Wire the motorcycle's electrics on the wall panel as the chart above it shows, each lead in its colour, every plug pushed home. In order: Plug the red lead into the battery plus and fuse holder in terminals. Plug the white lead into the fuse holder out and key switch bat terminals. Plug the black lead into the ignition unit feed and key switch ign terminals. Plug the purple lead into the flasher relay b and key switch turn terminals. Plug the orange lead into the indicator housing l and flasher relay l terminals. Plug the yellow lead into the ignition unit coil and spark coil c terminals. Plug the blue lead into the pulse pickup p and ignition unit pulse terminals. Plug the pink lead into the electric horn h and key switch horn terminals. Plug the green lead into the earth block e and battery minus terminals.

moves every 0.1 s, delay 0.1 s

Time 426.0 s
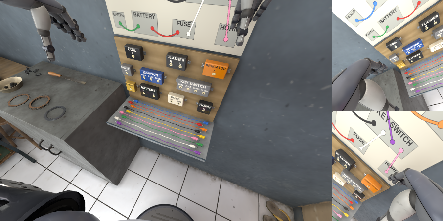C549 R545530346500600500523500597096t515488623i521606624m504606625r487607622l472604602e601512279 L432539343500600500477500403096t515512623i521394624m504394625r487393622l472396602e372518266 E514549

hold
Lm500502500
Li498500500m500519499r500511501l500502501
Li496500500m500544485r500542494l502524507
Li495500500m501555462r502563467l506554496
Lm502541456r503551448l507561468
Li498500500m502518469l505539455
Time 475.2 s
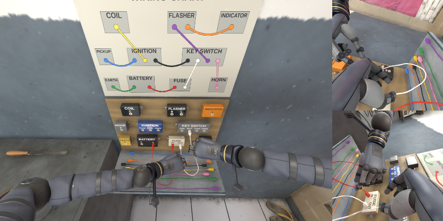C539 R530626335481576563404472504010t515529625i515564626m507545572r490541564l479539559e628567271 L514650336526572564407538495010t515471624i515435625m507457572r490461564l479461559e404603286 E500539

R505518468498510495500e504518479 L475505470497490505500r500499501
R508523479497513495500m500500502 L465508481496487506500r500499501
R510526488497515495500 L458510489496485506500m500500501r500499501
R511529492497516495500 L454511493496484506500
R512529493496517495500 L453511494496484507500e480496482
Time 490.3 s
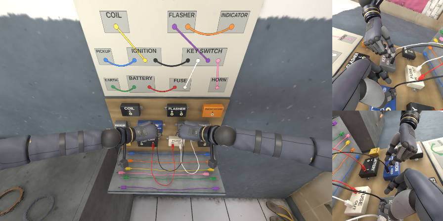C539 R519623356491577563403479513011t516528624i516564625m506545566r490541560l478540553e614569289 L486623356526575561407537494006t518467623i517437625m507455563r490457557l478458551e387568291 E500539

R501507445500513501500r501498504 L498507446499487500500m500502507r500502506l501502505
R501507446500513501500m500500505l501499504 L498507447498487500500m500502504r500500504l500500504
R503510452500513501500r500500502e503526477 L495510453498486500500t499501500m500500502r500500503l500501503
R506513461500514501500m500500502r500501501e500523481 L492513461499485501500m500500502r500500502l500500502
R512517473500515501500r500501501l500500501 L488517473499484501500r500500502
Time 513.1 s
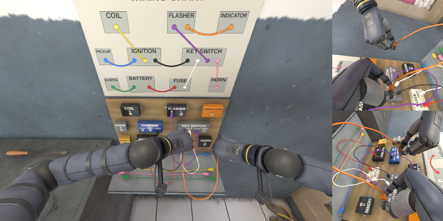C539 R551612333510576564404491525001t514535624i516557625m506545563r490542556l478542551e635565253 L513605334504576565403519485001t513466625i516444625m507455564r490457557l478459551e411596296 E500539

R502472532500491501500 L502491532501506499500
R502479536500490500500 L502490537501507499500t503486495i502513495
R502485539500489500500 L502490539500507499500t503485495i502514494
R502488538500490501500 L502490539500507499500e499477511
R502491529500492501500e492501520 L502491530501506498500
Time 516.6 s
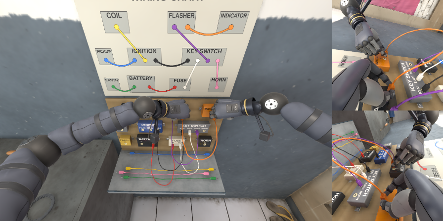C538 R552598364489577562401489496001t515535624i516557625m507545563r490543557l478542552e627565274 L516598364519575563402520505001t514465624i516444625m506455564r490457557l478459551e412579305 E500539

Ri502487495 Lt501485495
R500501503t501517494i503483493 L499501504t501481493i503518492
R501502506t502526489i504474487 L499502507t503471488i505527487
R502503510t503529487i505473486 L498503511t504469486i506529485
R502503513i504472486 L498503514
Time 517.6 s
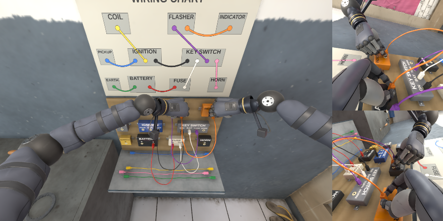C538 R552598369489577562401489495000t516536623i516557625m507545563r489543556l478542551e625567279 L516598368520575563402521505000t515464624i516444625m507455563r490457556l478459551e413579308 E500539

L497505516
R504503514
hold
hold
hold
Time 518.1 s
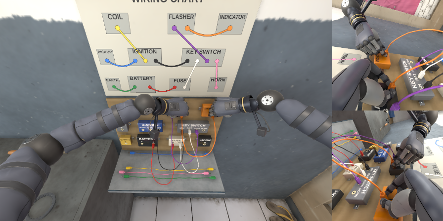C538 R552598369489578562401489495000t517537623i516557626m507545563r489543556l478542551e625567279 L516598369520575563402521505000t516464624i516444625m507455563r490457556l478459551e413578308 E500539

hold
R501502506t501519492i504478490 L499503507t502479491i504522490
R499501499t500506498i501493498 L501502500t500494498i501507498
R498501498t500499500i500501500 L501501499t500501500i500499500
R498499497500500500500t501499500i500503500 L500499498t501501500i500497500
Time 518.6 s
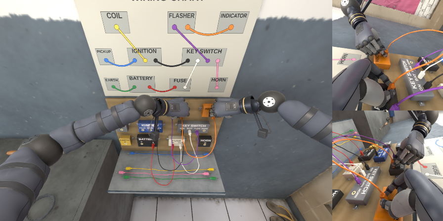C539 R552598366489577562401489496001t516535623i516557626m507545563r489543556l478542551e625566275 L516598366519575563402521505002t515466624i516444625m507455563r490457556l478459551e413579305 E500539

R499496496t501498500i500504500 L500496497t501502500i500496500
R499494493t501497500i499505500m500500501 L500493494t501503500i500495500m500500501
R499497485500502499500t499496500m500501503r500500503l500500503 L500493485500498500500t500504500i499495500m500499503r500502504l501502502
R499504476500504499500t498495501m500499507r500498506l501498505e510491483 L498497475500496500500t499504500m500501506r500501504l500502505
R499514465500505498500t499498501m500499504r500499504l501497504 L497504464500495501500t499501500m500503506r500501507l500501504
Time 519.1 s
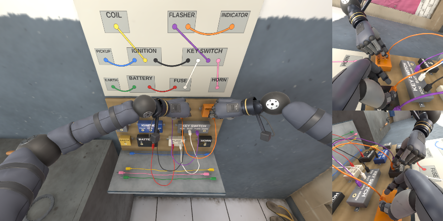C539 R552597361491578563400490498009t517530624i515564626m507545565r489543558l478542553e627565272 L516596361518575563402521503010t516470624i516437626m507454565r490459558l479460552e412578304 E500539

R499522457500507497500t499500501m500499506r500498505l501498504 L497509457499494501500m499502506r500501505l500501503
R498527453499508497500m500499504l500500502 L497512454499492501500m499500505r500501505l500500502
R498528452499508497500r501498504l500500502 L497513454499492501500r500500502
R498529453499507497500m499500502r500500502l500500502 L496514454499492501500m500500502r500500502l501500502
R498529456499508497500m499500502r500500502 L494516456499491501500m500500502l501500502
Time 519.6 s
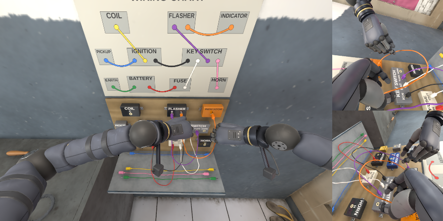C539 R552610338503578563401495511009t515529625i515564626m507543572r490540565l478539558e634563258 L514601339509576564402520490010t515471624i515436626m506456573r490459565l478461557e410588300 E500539

R500528464499510497500l501500501 L488520464499489501500m500500501
R501527473499512497500m500500501l501500501 L481526473499488502500l500500502e496521484
R501526484499514497500 L472533484498486502500e488520479
R501526492498516497500 L466538492498484502500e484520475
R502526496498517497500 L464540495498483502500
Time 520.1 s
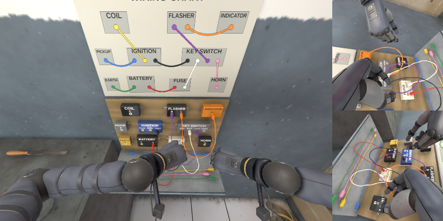C539 R552624323520579559405501531009t515530625i515564626m506543574r490540566l479539560e635566252 L504615324493578563407517468009t515471624i515436626m506457574r490460566l479461560e408600291 E500539

R503526496499517497500 L464540495498483503500
R503526495499517497500 L464540495498483503500
R503526495498517497500e488525514 L464540495498483502500
R503526496499518497500e487526514 L465538496499483502500
R503526498500518497500 L466537499499483502500
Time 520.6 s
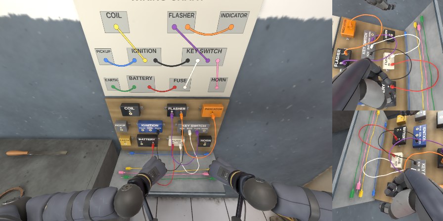C539 R555638320541579546420507559009t515530625i515564626m506543574r490540566l479539560e630579258 L484636321472579554421513440009t515471624i515436626m506457574r490460566l479461560e399609275 E500539

R503528501500518498500 L467535502498483502500
R503528504500518500500 L468531504498482503500e496505487
R503529505501518500500 L469529506498482503500
R503529505502518500500 L470529507498481502500
R503529506502519500500 L469529506498481502500
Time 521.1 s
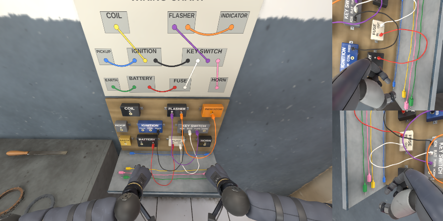C539 R557653321555578531444507582009t515530625i515564626m506543574r490540566l479539560e621594263 L465653322453579539444507418009t515471624i515436626m506457574r490460566l479461560e395613266 E500539

R503528507502519500500 L470528507498482502500
R503527510501518500500 L472526511499482502500
R503524515502517500500 L475524516499482502500
R503518526502517500500e476516515 L481518526498483502500e516505512
R502512535502516499500e473512521 L488512537498484502500e523504521
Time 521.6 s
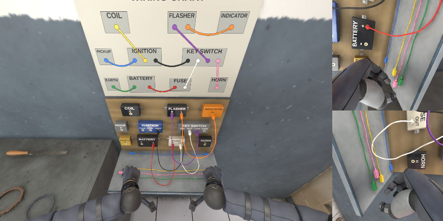C539 R559668326562577513474504597009t515530625i515564626m506543574r490540566l479539560e610607266 L450668327441578518474503403009t515471624i515436626m506457574r490460566l479461560e398616262 E500539

R501507543503515499500e471510524 L494508544499485502500e529504526
R500506543503514500500e471508522 L497506543499486501500e531502526
R500503534502510500500 L499503534499490501500
R500501522501506500500 L499501522499494501500
R501500510501503500500 L499500510500497500500
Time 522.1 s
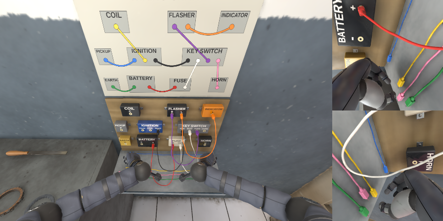C539 R560671345565576500499501600009t515530625i515564626m506543574r490540566l479539560e595612276 L447671346436577501498500400009t515471624i515436626m506457574r490460566l479461560e412618274 E500539

hold
hold
hold
R500505500 L501505500500499500500
R500510500500501500500 L501510500500498500500
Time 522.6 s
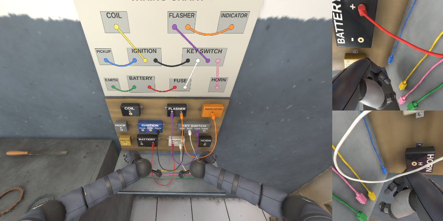C539 R560671347564577500500500600009t515530625i515564626m506543574r490540566l479539560e593612278 L447671348436577500500500400009t515471624i515436626m506457574r490460566l479461560e414618276 E500539

R500516500 L501515500500497500500
R501518500500501500500 L501518500500497500500
R501516500 L501517500
R500512500 L500512500
R499507500 L500506499
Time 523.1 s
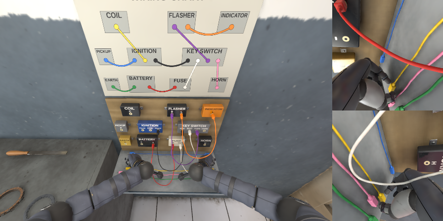C539 R560679347564576499502500600009t515530625i515564626m506543574r490540566l479539560e590614277 L447679348436577497504500400009t515471624i515436626m506457574r490460566l479461560e418620275 E500539

hold
hold
hold
Rt501506500i501493500 Lt501496500i501506500
hold
Rt501507499i501492499 Lt501495500i501506500
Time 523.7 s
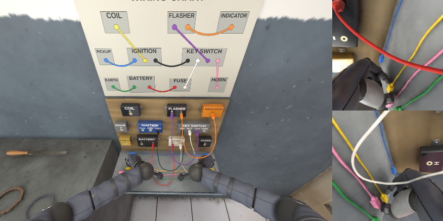C539 R560680348564576499502500600008t514530625i515564626m506543574r490540566l479539560e589615277 L447680348436577498504500400009t514470624i515436626m506457574r490460566l479461560e419620276 E500539

Rt500506499i501491499 Lt500496500i501508499
Rt500502499i501493499 Lt500496500i501509499
Rt500506498i501491497r500500499l500500499 Lt500496500i501509499
Rt501511496i502486494m500500497r500500497l500500497 Lt500499499i501506498
Rt502515495i503484494 L499503499499499500500t501493497i502511496m500500499r500500498l500500499
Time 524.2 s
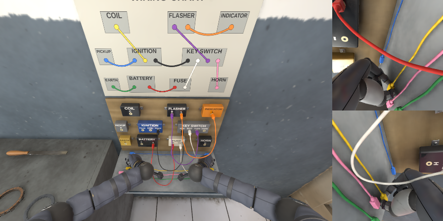C539 R560680348564576499502499600001t515535624i516558627m506543574r490540566l479539560e589615277 L448680349436577498504501400001t515464625i515440627m506457574r490460566l479461560e419620276 E500539

Rm500500497r500500497l501500497 Lt501488496i503516494m500500497r500500497l501500497
Rm500500497r500500497l501501498 Lt501486495i503517494
Rm500500497l501501498 Lm500500497r500500497l501499497
Rm500500497r500500497l500501498 Lm500500497r500500497l501500497
Lm500500497r500500497
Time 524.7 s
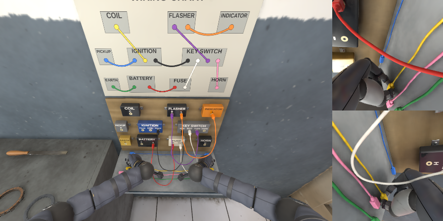C539 R560680348564576499502499600000t515536624i516558626m506544569r490540561l479540555e589615277 L447680349436577497505501400000t515463624i516441626m506456571r490460563l479461557e419620276 E500539

Rm500500497r500501497l500500498 Lm500500497r500500497l500500498
hold
R500499499m500500497r500501498l500501498 L500500498t502488496m500500497r500499497l500500498
R500495498 L500496497
R500489494500499500500t502512496i502487495m500501497r500501498 L500490493500502500500m500500497l500499498
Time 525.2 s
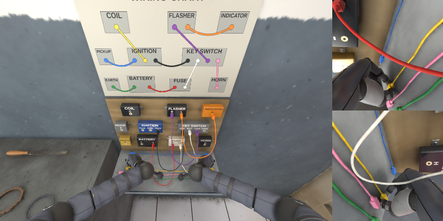C539 R560680347564576499502500600000t515536624i516558626m506544566r490541558l478541553e590615277 L448680348436577497505500400000t515463624i516441626m506456567r491460559l479460553e419620275 E500539

R499484486500497500500t501508498i501491497l500501499 L500484486500504500500t501492498i502512496m500500497r499499498
R498485473501493501500t501506498i500493497m500501499r500502499e522494488 L501485474501507499500t500495499i501508498m500499498r499499499
R498490459501489501500t501507498i501492497m500500501r500501500l501500500e530492480 L501490460501511499500t501494498i501508497r499498500l500499500
R497495451501485501500t501509497i501491497m500500501e532492474 L501495451501515499500t501491497i501509497r500499500e464496473
R494497449502483501500t502511497i502489497e530492473 L500496449501517499500t502489496i502511496l500499500e462493472
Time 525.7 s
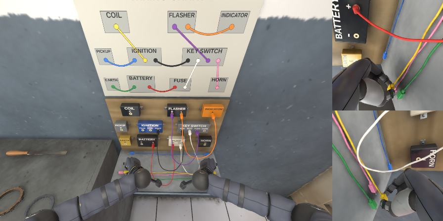C539 R559673336563577506492499600001t515535624i516558626m506545563r490543556l478542551e599612271 L448674338437578505494501400001t515465624i516442626m506455564r490458557l479459552e410620269 E500539

R488495454502483502500t502512496i502488496m500500499 L500494455502518498500t501488496i502512496m500500499r500499499e464490474
R481491464501483502500t502513496i503486495r499501499 L501491464502518498500t501487496i502513495e468486479
R472487476501482502500t501514495i502485494 L502486475502518498500t501486495i502515494
R464483486502482502500t501512496i502487495l500500499 L503479485501518498500t502486495l500500499
R457479494502482502500t501511497i501489496 L504473493501519498500
